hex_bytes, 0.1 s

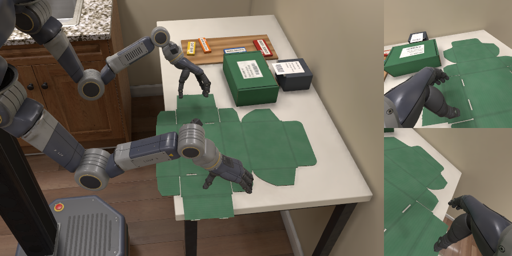R 100 884 653, -5 100 -1, 99 5 12, 96, tips 15 -12 123, 21 106 124, 4 106 125, -13 107 122, -28 104 102. L 6 884 1058, 1 87 -50, -97 -12 -22, 80, tips 15 0 125, 21 -94 126, 4 -94 126, -13 -95 122, -28 -96 107. Base. Camera 973, 0 71 71, 100 0 0

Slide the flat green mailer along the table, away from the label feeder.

8008008008008008000008008008008008008008008008008008008008008008007C376A7F07FD6E78622B9800800800800800800800800800800800800800800800800800800
